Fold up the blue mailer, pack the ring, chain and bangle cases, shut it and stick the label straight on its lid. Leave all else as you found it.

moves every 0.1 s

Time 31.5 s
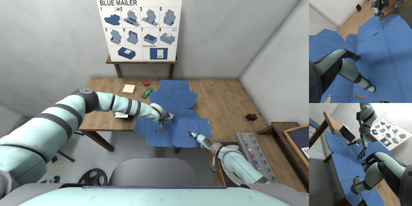C554 R552655297472589536446454570029t513510591i513568591m505537563e608602205 L520658326495600497413494452080t512511603i518414605m503410605e438577308 E500552

R449511480513503510500 L491499506500516500500
R459511487511501508500 L495501505500510499500i500497499
R474509492507500506500 L498502503500505498500
R486504496 L498505503501503498500
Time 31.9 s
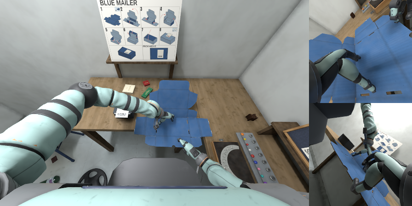C554 R536659292464579549453439564029t513510591i513568591m505537563e610604212 L518659328497600498407496464080t512511603i518413605m503410605e438572309 E500552

R495499498501499501500 L497507502501503498500
L496507501501503498500
L497507501501502498500
R499499499500500500500 L499507500
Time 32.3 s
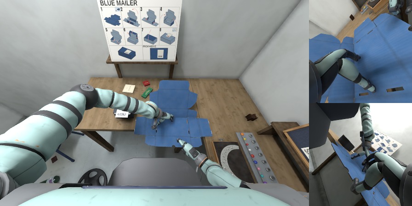C554 R536659292463579549453439563029t513510591i513568591m505537563e611604214 L518662329500600500405500468080t512511603i518412605m504411605e439573309 E500552

L499507499500501500500
R500499501 L499507499
L499506499
hold
hold
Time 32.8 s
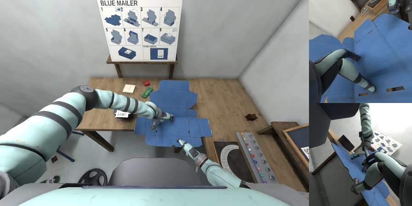C554 R536659293463579549453439563029t513510591i513568591m505537563e611604214 L518662330502600501405502468080t513511603i518412605m504411604e439574309 E500552

Lt500499500m499499502
hold
R501499501
R501499502
Lt500498501
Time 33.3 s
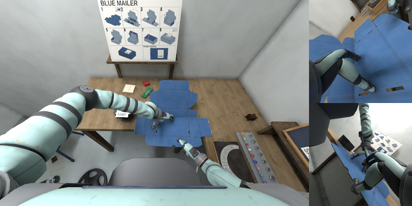C554 R536659293463579549453439563029t513510591i513568591m505537563e611604214 L518662330502600501405503469080t513511603i518412605m504411605e439574309 E500552

Lm499498502
hold
hold
hold
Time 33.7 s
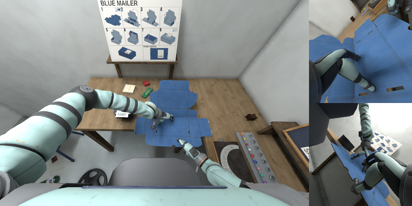C554 R536659293463579549453439563029t513510591i513568591m505537563e611604215 L518662330503600501405503469080t513510603i518412605m504411606e438575309 E500552

R500499501e494503492
Re488505485 Lt501499500
Re487505484
Re489504487 Lm499497500
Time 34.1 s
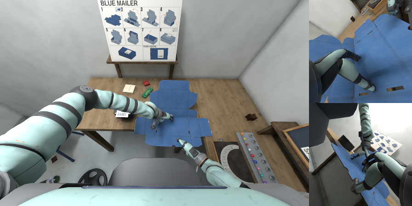C554 R536659293463579549453439563029t513510591i513568591m505537563e607605210 L518662330503600501405503469080t513510603i518412605m504411606e438575309 E500552

Re491504490 Lt500499500
Re492503492
hold
R500500501e494502495 Lm498498501
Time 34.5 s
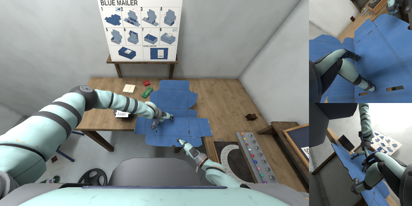C554 R536659293464579549453439563029t513510591i513568591m505537563e604606206 L518662330503600501405503469080t513510603i518412605m504410605e438574309 E500552

R500503501e495503498 Lt500499500
R501508502500498500500e499502504
R501514503500497500500e502503511 Lt500498500
R500518503500496500500
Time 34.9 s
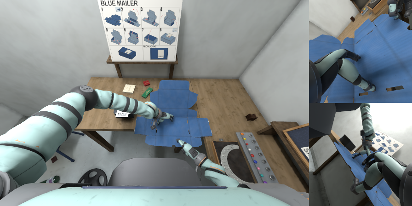C554 R536663293462579549451438562029t513510591i513568591m505537563e603608208 L518662330502600501405503469080t513509603i518412605m503410605e439575309 E500552

R500514509498496499500 Lt500498500
R501505517497498498500 Lt501497500m499497500
R501499517497499498500
R500496513497499498500
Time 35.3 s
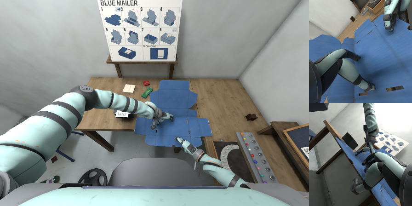C554 R536666298462581545448441562029t513510591i513568591m505537563e605609216 L518662330502600501405502469080t513508603i518412605m504410605e439574309 E500552

R500493508
R500490503500501499500
R500485503499506499500
R500481505497511498500
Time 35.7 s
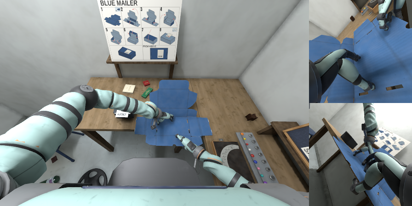C554 R536662300465583544449444565030t513510591i513568591m505537563e604609215 L518662330502600501405502469080t513507603i518412605m503410605e438574309 E500552

R501480508496515497500 Lt500499500
R502480511496517497500t500502499 Lm500499501
R503482514496517498500t499503499
R503484517496517498500 Lm501499501
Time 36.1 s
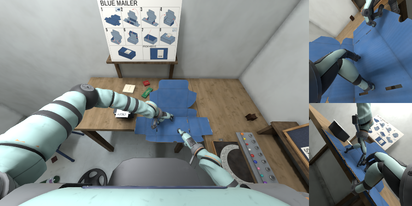C554 R537655304478586546464450578031t514509591i513568591m505537563e588614204 L518662330501600500405501468080t513507603i518412605m502409605e439573310 E500552

R503487519496516498500 Lm502499501
R502489520497513498500t499503498 Lm503500501
R501492522497508498500t499503498
R501496523498504499500t499503498e491509520 Lm503501501
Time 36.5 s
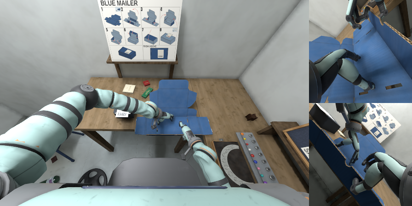C554 R539651312489589544478455586030t513510591i513568591m505537563e572619204 L518662330501600501405501468080t514506603i518412605m502408605e439574309 E500552

R501499522498502500500e504508524
R501502522e506507524 Lm503502501
R501504518499500499500
R500504514 Lm504503502
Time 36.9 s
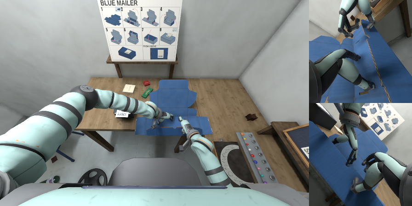C554 R539652320490590542479457588028t513512590i513568591m505537563e574622213 L518662330501600501405502468080t514506603i518412605m502408605e439574309 E500552

R500504510499500499500t498501499
R500504507
R500505505t499500500 Lt498500501m504504502
R501505504t499499500 Lt498500500
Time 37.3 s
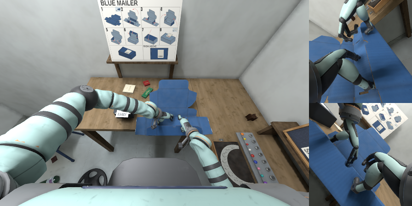C554 R539654323491591541479458588027t512513590i513568591m505537563e573623216 L518662330502600501405502468080t515506603i518412605m503408605e439574309 E500552

R501506503
R501508502t499498500 Lt497500500m504505502
R501508502 Lm504505501
Rt500496501 Lm504506501
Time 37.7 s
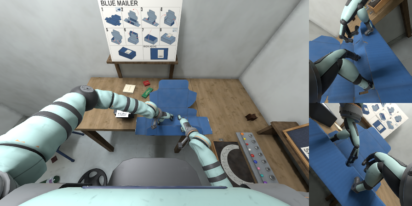C554 R539655324491591541479458588026t512514590i513568591m505537563e573623217 L518662331502600501405502467080t514506603i518412605m503408605e439574309 E500552

R501502501t500495501
R501496499t500494501 Lm504507501
R500489493501499501500
R500484485502499501500t500496500
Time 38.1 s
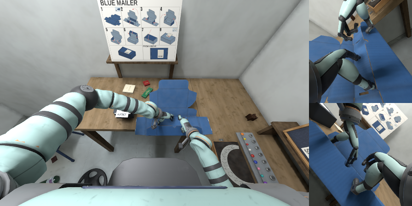C554 R539652321490591541479458588030t512509591i513568591m505537563e573623214 L518662330501600501405502468080t514507603i518412605m504409604e439574309 E500552

R500481481503500501500
R499479481t501500500 Lt497498500
R498482485 Lt496498500m502506503
R499486490501500500500t501502499 Lm502507503
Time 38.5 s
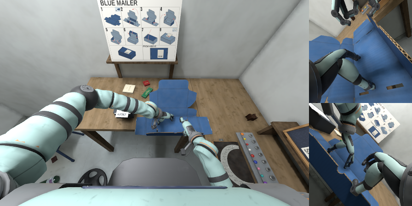C554 R539645314490590543479456587032t513508591i513568591m505537563e573620206 L518662330501600501405502468080t514507603i518412605m504409605e439574309 E500552

R500491495
R500496499t500502499
Rt500501500
Lm501508502
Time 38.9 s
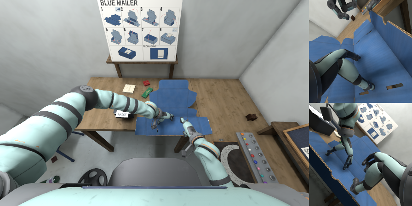C554 R539642313490589544480455587029t513510591i513568591m505537563e573620205 L518662330502600501405502468080t513507603i518412605m504409605e439574309 E500552

Lt498499500
hold
hold
Lt499499500
Lm502508502
hold
Lm501509502
hold
Lt500499500
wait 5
Lt501499500
Lm502510501
hold
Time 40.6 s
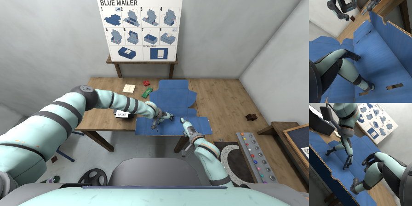C554 R539642313490589544480455587029t513510591i513568591m505537563e573619205 L518662330502600501405502468080t513507603i518412605m504410605e439574309 E500552

hold
Lm501510502
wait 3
Lt501499501
Lm501510503
Lt502499501
Lm501510503
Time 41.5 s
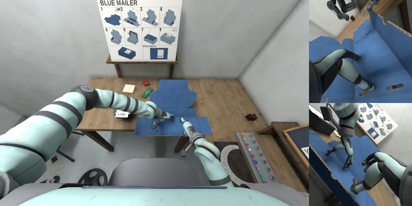C554 R539642313490589544480455587029t513510591i513568591m505537563e573620205 L518662330502600501405502468080t513507603i518412605m503410605e439574309 E500552

Lt502499500
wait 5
Lm502511502
hold
Lt502499500
hold
Lm501511502
hold
Rt500499500i500501500
R508499503498496499500t500494505i500507506
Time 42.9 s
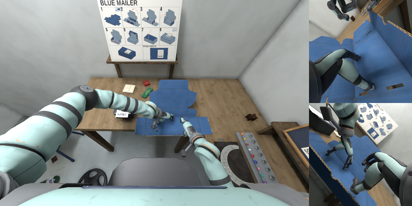C554 R539642313490589544480455587029t513510591i513568591m505537563e573619205 L518662330502600501405502468080t514507603i518412605m504410605e439574309 E500552

R519498506495492498500t500490511i500512513
R533497510492487498500t500486513i500513513
R543497513490482497500t498485507i500511506 Lt501499500
R548496514488480496500t500489502i500507501
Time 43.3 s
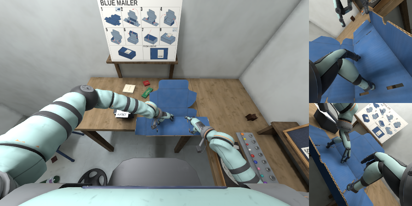C554 R552642316486594532461465585053t513495604i513585605m505537563e602612218 L518662330502600501405502468080t514507603i518412605m503410605e439574309 E500552

R549495515487480496500t500494499i500504499
R549495515487480496500e563423554
R550495516487480495500e540431548
R548498522488481496500e517457543
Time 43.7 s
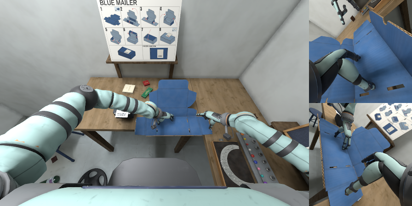C554 R573641322487599509435485574061t513489603i513589604m505537563e629582240 L518662330502600501405502468080t514507603i518412605m504411605e438574309 E500552

R542502528488481497500e499487542 Lt500499500m501510502
R528508535489483499500
R514514542491485500500 Lm501510502
R503520544491487500500
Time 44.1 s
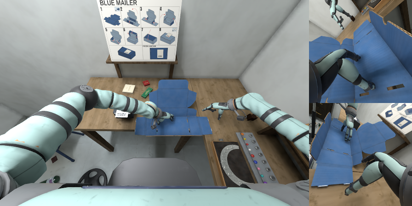C554 R587645337489599490417496556061t513489603i513589604m505537563e623583262 L518662330502600501405502468080t514507603i518412605m504411605e438574309 E500552

R495525541491489501500 Lt499499500m501509502
R488523527492493501500
R482518511494498500500
R483513502497500500500
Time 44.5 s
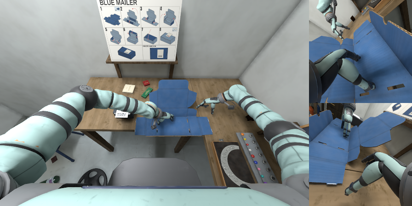C554 R583655348487596477411500546061t513489603i513589604m505537563e606589282 L518662329502600501405502468080t514507603i518412605m504411605e438574308 E500552

R486509499
R490505494
R494501488 Lt498499500
R498496482502501498500
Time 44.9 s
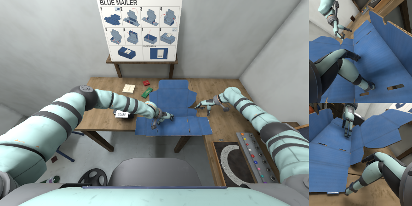C554 R579658346488596476411500546061t513489603i513589604m505537563e606591280 L518662330502600501405502468080t514507603i518412605m504411605e438574308 E500552

R500492477505500497500 Lm501508502
R498491474507500496500
R494492473509500495500
R487494475511500495500
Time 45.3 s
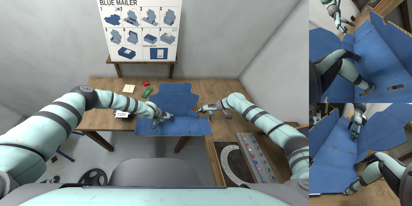C554 R578655335494599487412501547061t513489603i512590603m505537563e618589266 L518662330502600501405502468080t514507602i518412605m503411605e438574308 E500552

R482495478512499495500
R477496484508499496500i501499500
R474497490504500498500
R473499498
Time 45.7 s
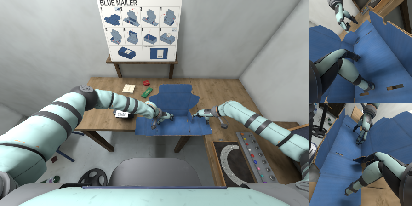C554 R569654329501600500412501547060t513489603i512587604m505537563e621589258 L518662330502600501405502468080t513507602i518412605m503411605e438574309 E500552

R473502503i502502500 Lm501508503
R475504508
R478507512
R484507512
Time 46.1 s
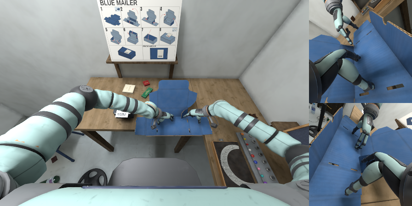C554 R559656332500600500412500547061t513489603i514588604m505537563e616593264 L518662330503600501405503468080t513506602i518412605m503411606e438574309 E500552

R490506510i500502499 Lm501508502
R495503506
Ri499502499
R503496496
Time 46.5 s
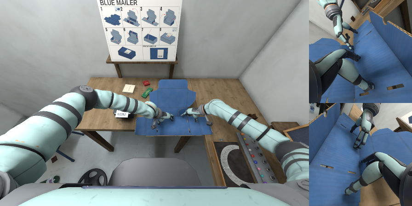C554 R556658335500600500412500547060t513489603i514587605m505537563e613595266 L518662330503600501405503468080t513506602i518412605m504411606e438574308 E500552

R508492491 Lm501507501
R514486487i499503498
R517480486
R512472491
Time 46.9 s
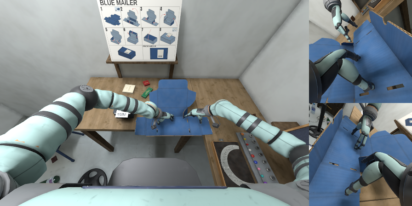C554 R563651329500600500412500547060t513489603i513587604m505537563e621588261 L518662330502600501405502468080t513506602i518412605m503411605e438574308 E500552

R504466497i500502499 Lt500499500
R499469499
R499476500
R499486500i500503499
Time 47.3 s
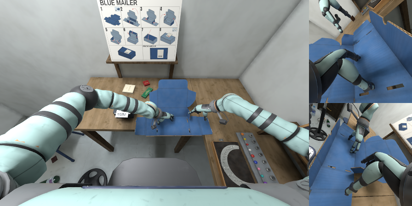C554 R563640329501600500412500547059t513489603i513586605m505537563e624582261 L518662330502600501405502468080t513506602i518412605m504410605e438574308 E500552

R499494500
hold
Lm501507503
Lt501500501
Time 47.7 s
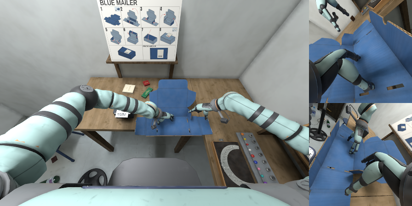C554 R563639329500600500412500547060t513489603i513588604m505537563e624582261 L518662330502600501405502468080t513506602i518412605m504410605e438574308 E500552

hold
R499499499
Lt501500500
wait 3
Lm500506501
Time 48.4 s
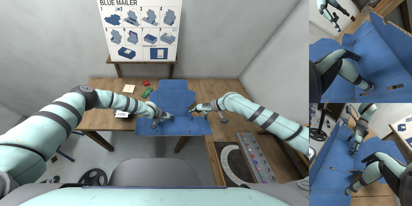C554 R563639329500600500412500547060t513489603i513588604m505537563e624582261 L518662330502600501405503468080t513506603i518412605m504411606e438574308 E500552

hold
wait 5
Lt502500500m501506502
hold
hold
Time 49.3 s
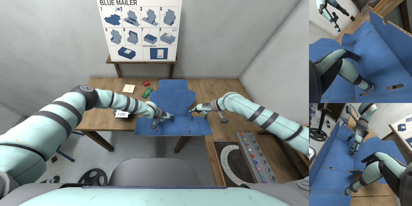C554 R563639329500600500412500547060t513489603i513588604m505537563e624582261 L518662330502600501405502469080t513506603i518412605m503410605e438574309 E500552

hold
hold
hold
hold
hold
hold
hold
Lt502500500
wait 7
Lt503500500
hold
hold
hold
hold
Lt502500500
Lm501506503
hold
hold
hold
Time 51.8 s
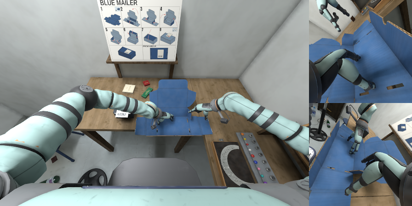C554 R563639329500600500412500547060t513489603i513588604m505537563e624582261 L518662330503600501405503468080t515506603i518412605m504410606e438574309 E500552

R499499500
Lt500500501
Lt499500500m500506501
hold
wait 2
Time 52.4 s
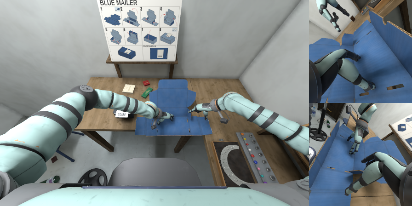C554 R563639329500600500412500547060t513489603i513588604m505537563e624582261 L518662330502600501405502468080t514507603i518412605m503410605e438574309 E500552

Lm501505502
Lt499499500
R500499496500501500500
R502500487499505499500
R503501476499510499500 Lt498499500
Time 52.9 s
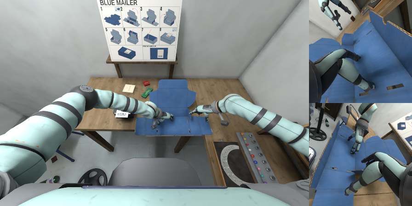C554 R564639325501600499414501552060t513489603i513588604m505537563e625581259 L518662330502600501405502468080t514506602i518412605m503410605e438574308 E500552

R505503462498515498500
R506503453497518498500
R507503451497519498500
R507504451497519497500
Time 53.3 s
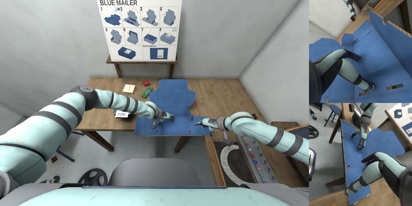C554 R567641305504600495432506573060t513489603i513588604m505537563e631576244 L518662330502600501405502468080t514506602i518412605m503410605e438574309 E500552

R506504451497520497500e503499454 Lt498500500
R506509456498519498500
R504523468498513498500 Lt497499500
R502534481498508498500
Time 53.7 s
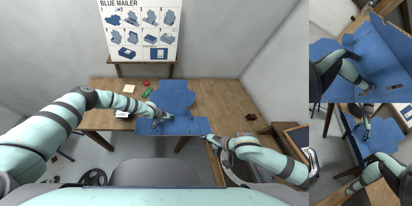C554 R569649288505600491451510587060t513489603i513588604m505537563e630579226 L518662330502600501405502468080t513506602i518412605m503410605e438574309 E500552

R501533492
R500525498
R501516502 Lm502506502
R503509506
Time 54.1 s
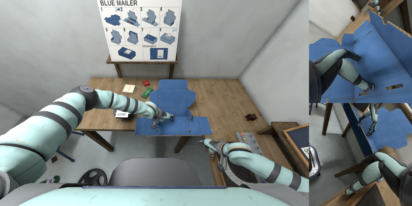C554 R570659287505599491453511587060t513489603i513588604m505537563e626586222 L518662330502600501405502468080t513506602i518412605m503410605e438574309 E500552

R508500512 Lt499500500
R511494518
R509492522500499500500
R504493523500498500500
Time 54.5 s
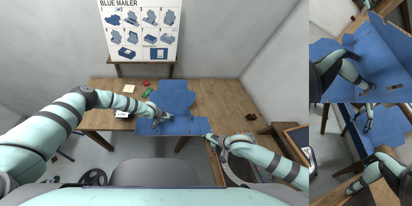C554 R574657295505599490452511587060t513489603i513588604m505537563e628584228 L518662330502600501405502468080t513506602i518412605m503410605e438575309 E500552

R499494524500496500500
R495495524501493500500
R492496524501487500500
R490497523501480501500i500503499
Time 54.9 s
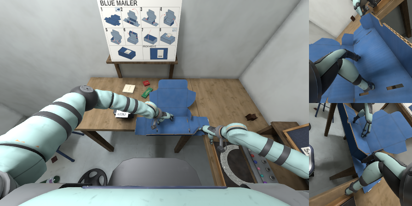C554 R572656306506599492438510578060t513489603i513587605m505537563e628583239 L518662330502600501405502468080t513506602i518412605m503410605e438575309 E500552

R489499520502475503500 Lm502506502
R487500516503473504500i500504499
R484501512504473505500e495500524
R481502508503473505500e492506520 Lt499499500m501506502
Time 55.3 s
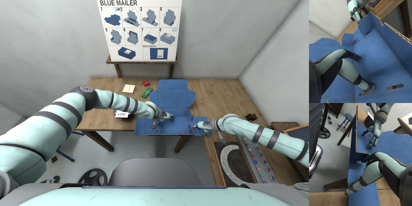C554 R566657312502600499412502548061t513489603i513588604m505537563e628581252 L518662330502600501405502468080t513507602i518412605m504410605e438575308 E500552

R478503500502473503500i500503499
R479503494501475501500
R485503491500483500500
R491502492499492500500
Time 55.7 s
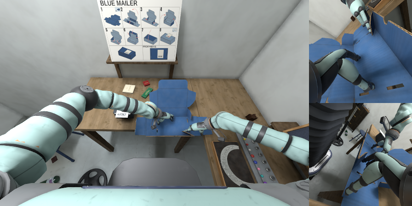C554 R558659310500600500402500519062t513489603i512590603m505537563e624585258 L518662330502600501405502468080t513507602i518412605m504410605e438575308 E500552

R496501495499497500500i501501500
R500499499500500500500
R505496505500506500500
R509492508500511500500i501500500
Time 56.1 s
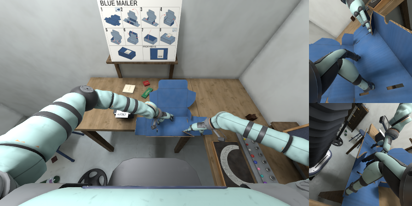C554 R559658311500600500403500523062t513489603i513591603m505537563e624584258 L518662330502600501405502468080t513506602i518412605m504410605e438575308 E500552

R511485507500513500500
R510478505500512500500i501499500 Lm500506502
R505472503500507500500i500499500
R501470501
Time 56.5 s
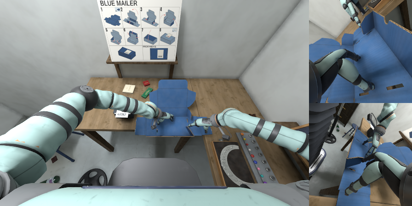C554 R563648313500600500407500537061t513489603i513589603m505537563e628578256 L518662330502600501405502468080t513506602i518412605m503410605e438575309 E500552

R500475500 Lt500500501
R499483500 Lt500500501
R499491500 Lt500499500
Lm501506502
